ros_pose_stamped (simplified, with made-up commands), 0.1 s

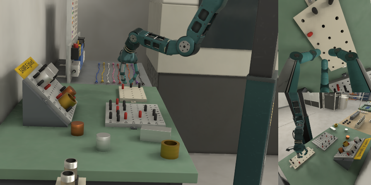R 538 -81 78, -1 0 -100, -85 53 1, 24, tips 0 -20 152, 17 10 152, -18 10 152. Base. Camera -238 1686 499, 36 -90 -24, -92 -38 6
pose: {position: {x: 0.5381, y: -0.0814, z: 0.0779}, orientation: {x: 0.484, y: -0.875, z: -0.002, w: 0.002}}
gripper: {position: 0.0238}
thumb: {thumb_x: 0.0000, thumb_y: -0.0202, thumb_z: 0.1519}
index: {index_x: 0.0173, index_y: 0.0100, index_z: 0.1524}
middle: {middle_x: -0.0177, middle_y: 0.0102, middle_z: 0.1520}
base: {forward: 0.0000, left: 0.0000, turn_left: 0.000}

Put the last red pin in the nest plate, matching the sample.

pose: {position: {x: 0.5666, y: -0.1160, z: 0.0709}, orientation: {x: 0.483, y: -0.875, z: 0.001, w: 0.000}}
gripper: {position: 0.0237}
thumb: {thumb_x: 0.0000, thumb_y: -0.0208, thumb_z: 0.1519}
index: {index_x: 0.0173, index_y: 0.0095, index_z: 0.1524}
middle: {middle_x: -0.0176, middle_y: 0.0106, middle_z: 0.1520}
base: {forward: 0.0002, left: 0.0000, turn_left: 0.000}
